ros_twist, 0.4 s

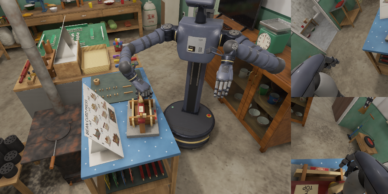R 598 -205 192, 1 -1 -100, 3 100 -1, 46, tips 9 3 124, 15 84 125, 6 43 75, -10 40 66, -21 39 59. L 521 199 297, 0 0 -100, -100 0 0, 96, tips 15 12 123, 21 -106 124, 4 -106 125, -13 -107 122, -28 -104 102. Base. Camera 1402 176 957, -68 -32 -65, -38 92 -5

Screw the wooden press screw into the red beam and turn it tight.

right_twist: {linear: {x: 0.000, y: 0.000, z: 0.000}, angular: {x: 0.00, y: 0.00, z: 0.00}}
right_gripper: {position: 0.029}
right_thumb: {thumb_x: 0.002, thumb_y: 0.013, thumb_z: -0.002}
right_index: {index_x: 0.000, index_y: 0.000, index_z: 0.000}
right_middle: {middle_x: 0.000, middle_y: 0.000, middle_z: 0.000}
right_ring: {ring_x: 0.000, ring_y: 0.000, ring_z: 0.000}
right_little: {little_x: 0.000, little_y: 0.000, little_z: 0.000}
left_twist: {linear: {x: 0.000, y: 0.000, z: 0.000}, angular: {x: 0.00, y: 0.00, z: 0.00}}
left_gripper: {position: 0.096}
left_thumb: {thumb_x: 0.000, thumb_y: 0.000, thumb_z: 0.000}
left_index: {index_x: 0.000, index_y: 0.000, index_z: 0.000}
left_middle: {middle_x: 0.000, middle_y: 0.000, middle_z: 0.000}
left_ring: {ring_x: 0.000, ring_y: 0.000, ring_z: 0.000}
left_little: {little_x: 0.000, little_y: 0.000, little_z: 0.000}
cmd_vel: {linear: {x: 0.000, y: 0.000}, angular: {z: 0.000}}
